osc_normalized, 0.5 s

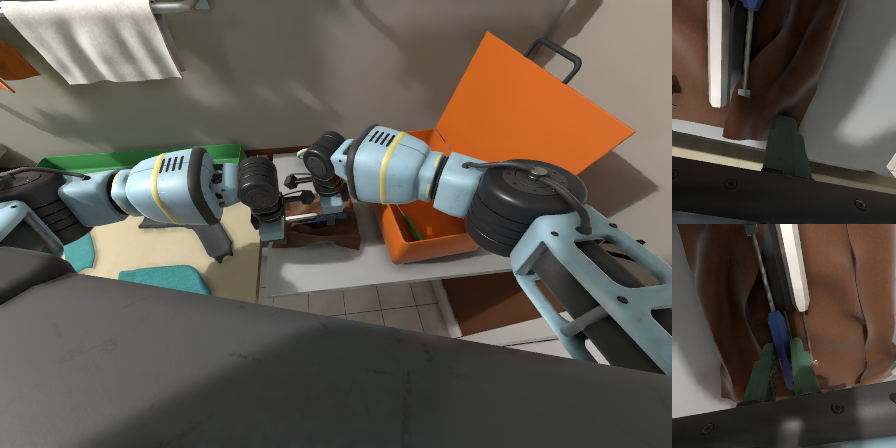R 516 83 806, -1 -1 -100, 94 33 -1, 15. L 434 194 800, 0 0 -100, -96 -29 0, 0. Base. Head 9 57. Camera 178 11 1308, 53 9 -84, 16 -99 0

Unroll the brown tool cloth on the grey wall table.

[0.000, 0.000, 0.000, 0.000, 0.000, 0.000, 0.85, 0.001, -0.001, -0.038, 0.000, 0.000, 0.000, 0.99, 0.000, 0.000, 0.000, 0.000, 0.000]
